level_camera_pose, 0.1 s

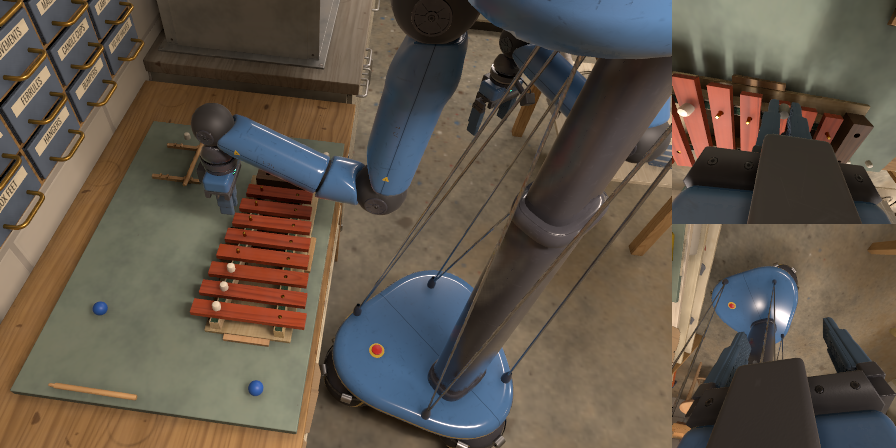R 413 803 962, 0 100 0, 83 0 56, 94. L -193 822 684, 0 100 1, 13 -1 99, 14. Base. Camera 930, 3 79 61, 100 -4 0
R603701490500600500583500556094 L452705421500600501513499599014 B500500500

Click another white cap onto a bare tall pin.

L455703409500600500513500599000
